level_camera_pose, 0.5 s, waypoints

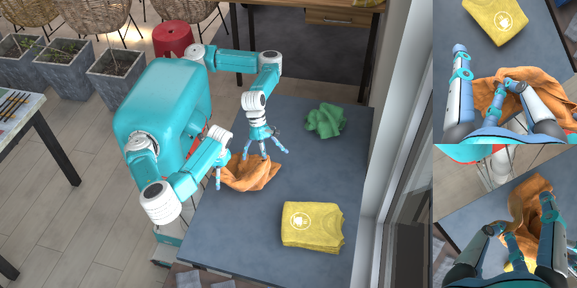R -127 1137 920, -12 96 25, 99 13 -1, 0, tips 0 -6 125, 75 0 122, 0 5 128, -85 0 117. L 43 1148 964, 12 91 -39, -8 -38 -92, 0, tips 0 5 125, 81 0 120, 0 -4 127, -76 0 122. Base. Camera 1369, -9 74 67, 99 12 0
R468784480488596525599513499000t500500500i500500500m500500500r500500500 L511787491512591461492462408000t500500500i500500500m500500500r500500500 B500500500

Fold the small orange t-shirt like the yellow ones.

R474770499503592538600495506000t500535468m500449448 L524771501522586454499453412000t500465469i505500497m500550448r499500500
